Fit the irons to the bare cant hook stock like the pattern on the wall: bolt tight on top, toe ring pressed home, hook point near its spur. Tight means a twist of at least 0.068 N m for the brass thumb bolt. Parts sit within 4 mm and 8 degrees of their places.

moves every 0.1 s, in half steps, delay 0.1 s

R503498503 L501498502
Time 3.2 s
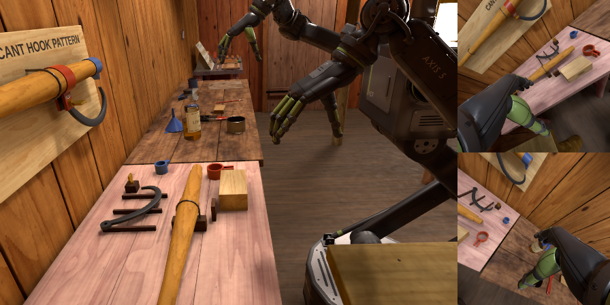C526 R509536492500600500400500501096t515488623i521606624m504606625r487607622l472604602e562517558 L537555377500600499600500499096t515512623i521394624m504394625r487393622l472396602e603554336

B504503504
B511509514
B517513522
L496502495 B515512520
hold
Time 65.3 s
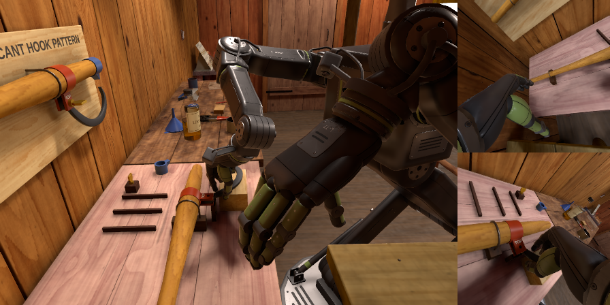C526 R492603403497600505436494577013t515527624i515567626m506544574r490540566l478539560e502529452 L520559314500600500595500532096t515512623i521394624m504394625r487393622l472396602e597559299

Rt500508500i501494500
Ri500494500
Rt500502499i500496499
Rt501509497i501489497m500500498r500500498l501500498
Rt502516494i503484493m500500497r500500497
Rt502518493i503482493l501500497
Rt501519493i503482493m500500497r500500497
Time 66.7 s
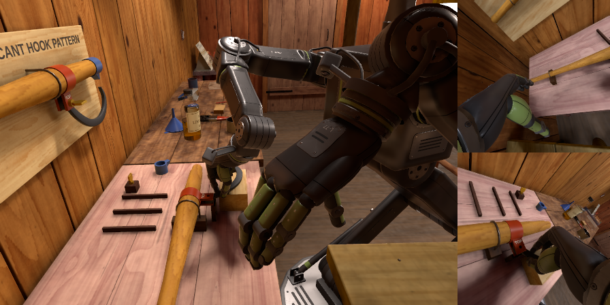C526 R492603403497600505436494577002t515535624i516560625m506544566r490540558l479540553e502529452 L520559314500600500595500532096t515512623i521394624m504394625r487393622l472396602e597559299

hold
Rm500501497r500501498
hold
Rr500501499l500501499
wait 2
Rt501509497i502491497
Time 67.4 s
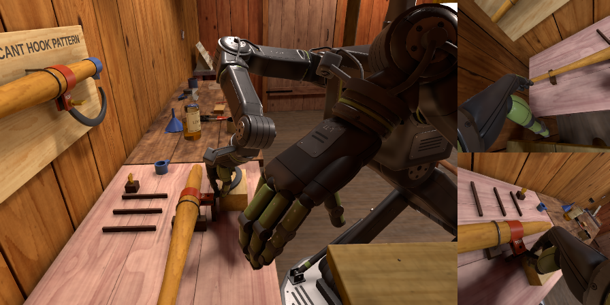C526 R492603404497600505435494576004t515534624i516561626m506545563r490542556l478541551e502529452 L520559314500600500595500532096t515512623i521394624m504394625r487393622l472396602e597559299

Rt501500500i500499500l500499500
Rt500498500i500502500
Rt500496500i499504500
Rt499494500i499506500m500500502r500499502l501500501
Rt500494500m500497504r500497503l501499503
Ri500503500m500500505r500499506
Rm500498505l501499506
Rm500500507r500500504
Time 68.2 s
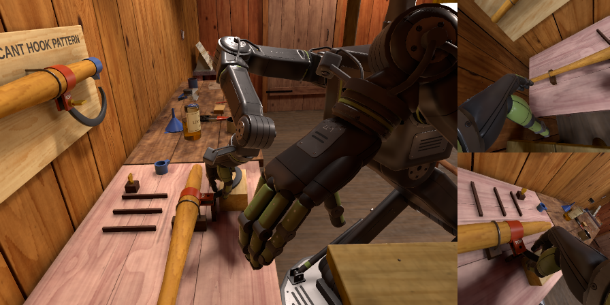C526 R492603404497600505435494576014t515527624i515567626m506544567r490540561l478540554e502528452 L520559314500600500595500532096t515512623i521394624m504394625r487393622l472396602e597559299

hold
Rm500501505r500500502l500500502
Rr500500502
Rl500500501
R501486502r500500502
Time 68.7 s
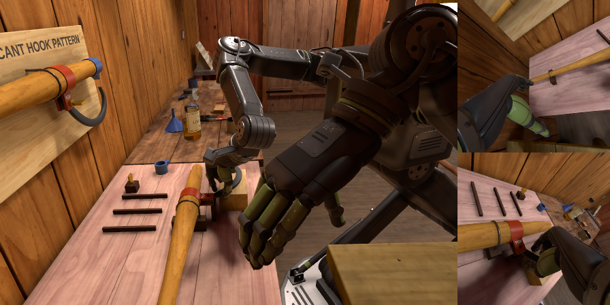C526 R492603404497600505435494576014t515526624i515567625m507544574r490540565l479539559e502528452 L520559314500600500595500532096t515512623i521394624m504394625r487393622l472396602e597559299

R501468502
R501444502e508462506
R501424502e518434506
R503434503e518442506
R503468503e510474502
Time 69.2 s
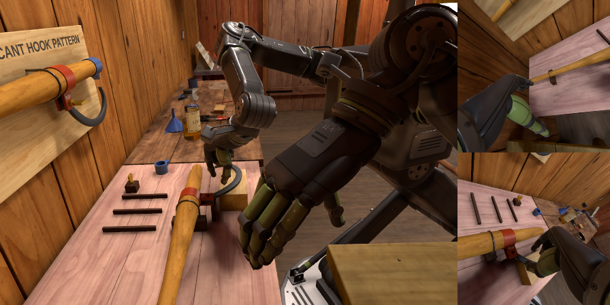C526 R492589403497600505435494576014t515526624i515567625m507544574r490540566l479539559e505517454 L520559314500600500595500532096t515512623i521394624m504394625r487393622l472396602e597559299

hold
hold
hold
B501500496
B504499484
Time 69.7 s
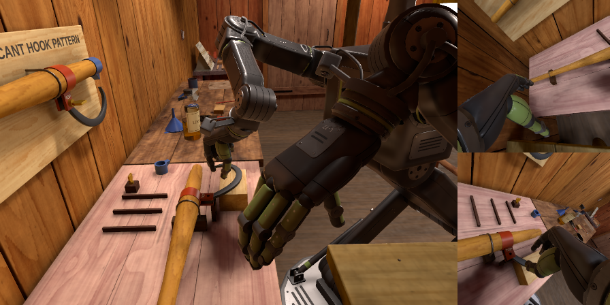C526 R492588404497600505435494576014t515526624i515567625m507544574r490540566l479539559e505516454 L519559314500600500595500532096t515512623i521394624m504394625r487393622l472396602e596559299

R501498502 B507498468
B511498453
B514497442
B516496435
B516496434
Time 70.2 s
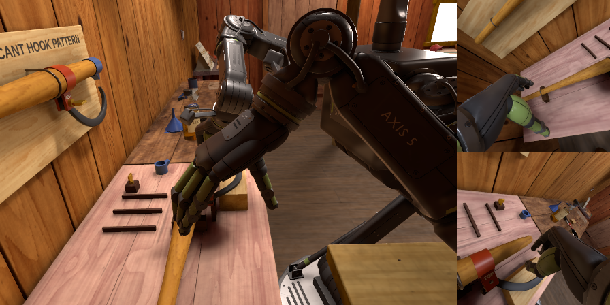C526 R483588424498600505450494587014t515526624i515567625m507544574r490540566l479539559e505517471 L493559331500600500599500514096t515512623i521394624m504394625r487393622l472396602e565559302

B515497436
R504496502498498501500 L504496502 B513497443
B510497455
B507498470
B503499486
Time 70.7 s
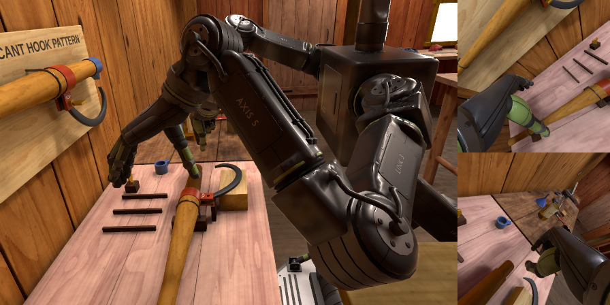C526 R477588447498600505467495594014t515526624i515567625m507544574r490540566l479539559e508516489 L469559354500600499600500494096t515512623i521394624m504394625r487393622l472396602e534559311

R503498500
hold
hold
hold
hold
